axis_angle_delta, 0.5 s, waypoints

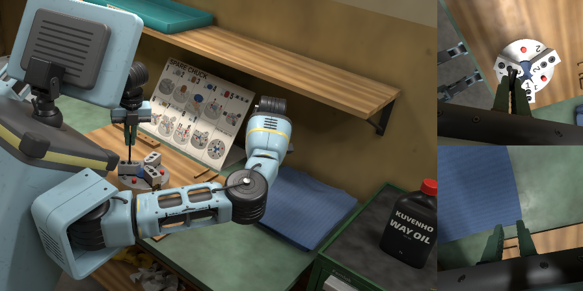R 600 -321 162, 0 -1 -100, -100 -1 0, 22. L 404 22 187, 2 3 -100, 84 -54 0, 6. Base. Camera -377 -901 893, 69 52 -50, 65 -75 11

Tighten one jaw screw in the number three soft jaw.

right position: 0.0 0.0 0.0
left position: 0.0 -0.2 -0.1; rotation: -0.01 0.01 -1.00 46.2; gripper: 0.0
base: 0.0 0.0 0.0
